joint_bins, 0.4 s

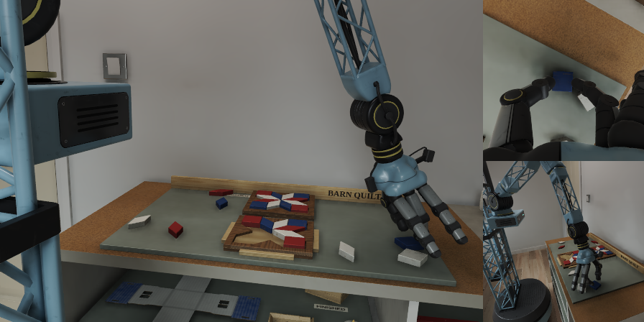R joints 36 57 -10 100 22 2 88, 598 -551 59, 20 -34 -92, -86 -51 0, 30, tips 0 -28 176, 30 124 157, 0 25 178, -30 125 157. Torso joints 634. Camera -352 -446 391, 93 29 -21, 30 -95 2

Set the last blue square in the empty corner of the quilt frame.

130 132 130 126 128 125 127 51 128 128 128 128 128 128 128 128 128 128 128 128 128
